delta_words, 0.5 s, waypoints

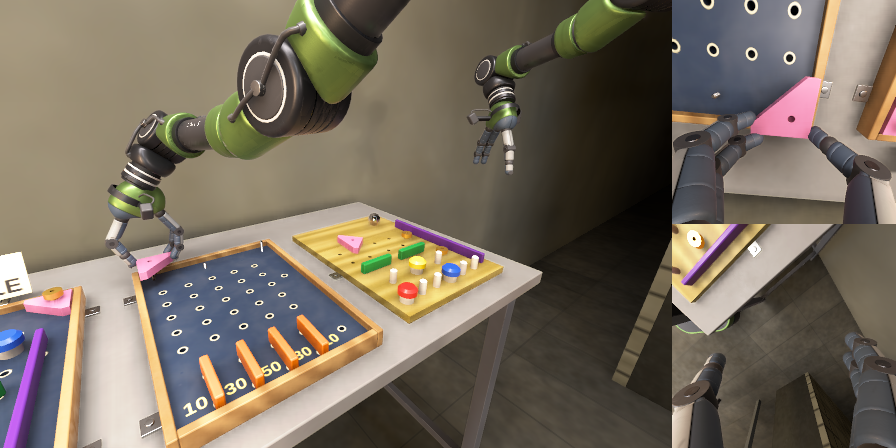R 420 151 838, 0 100 0, -5 0 100, 126, tips 0 -75 146, 12 74 147, -12 74 147. L -370 286 564, 0 100 2, -81 1 -58, 51, tips 0 34 145, 12 -38 147, -12 -30 146. Base. Camera 336, 0 36 93, 100 0 0

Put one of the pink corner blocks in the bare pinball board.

R right 1 tipaway 0 L down 11 tipaway 0 close 14t500489498i500516498m500502499 B501500499
